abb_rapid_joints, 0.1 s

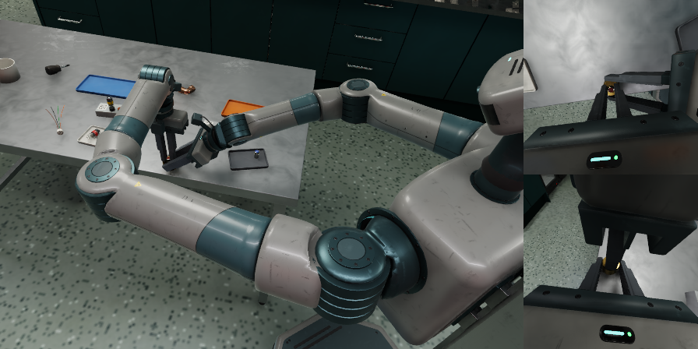R joints 80 -6 -98 72 -133 40 -131, 708 312 23, 49 59 -64, 77 -64 0, 40. L joints 82 40 -80 78 83 -93 -3, 711 316 40, 0 -1 -100, -65 -76 0, 17. Torso joints 663. Camera -64 499 784, 57 -39 -72, -49 -87 8
T_ROB_R: MoveAbsJ [80.5,-6.2,-98.3,72.3,-133.0,40.0,-131.0], vmax, fine, tool0;
T_ROB_R: g_MoveTo 39.5;
T_ROB_L: MoveAbsJ [82.3,40.0,-80.1,77.5,83.1,-93.0,-3.4], vmax, fine, tool0;
T_ROB_L: g_MoveTo 16.7;
Set_torso [662.6];

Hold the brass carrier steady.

T_ROB_R: MoveAbsJ [80.5,-6.2,-98.3,72.1,-132.8,40.0,-131.1], vmax, fine, tool0;
T_ROB_R: g_MoveTo 29.5;
T_ROB_L: MoveAbsJ [81.9,39.9,-80.3,77.3,82.7,-92.8,-3.5], vmax, fine, tool0;
T_ROB_L: g_MoveTo 8.7;
